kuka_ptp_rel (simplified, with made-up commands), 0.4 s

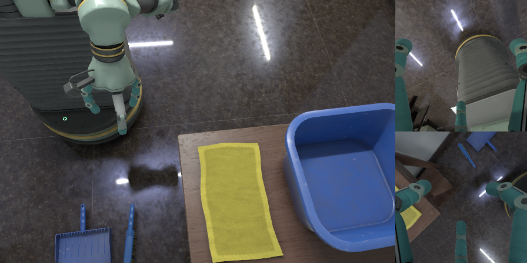R joints 86 -1 56 121 34 128 -90, 284 -525 262, -10 -32 -94, -26 92 -29, 86, tips 0 -56 147, 42 24 147, -42 24 147. L joints 124 11 -101 93 -89 103 -45, 434 -9 299, 0 0 -100, 0 -100 0, 142, tips 0 82 147, 71 -41 147, -71 -41 147. Torso joints 134. Camera 397 -832 828, 11 39 -92, 99 -13 6

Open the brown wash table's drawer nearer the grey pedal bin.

R: PTP_REL {A1 -18.04, A2 -8.90, A3 -11.27, A4 -2.45, A5 8.20, A6 1.57, A7 11.55}
R: GRIP(58.1)
R: SET_thumb({thumb_x 0.0, thumb_y 12.8, thumb_z 0.1})
R: SET_index({index_x -6.4, index_y -3.7, index_z 0.1})
R: SET_middle({middle_x 6.4, middle_y -3.7, middle_z 0.1})
L: PTP_REL {A1 0.94, A2 6.14, A3 -0.57, A4 6.06, A5 -0.23, A6 -0.18, A7 -0.18}
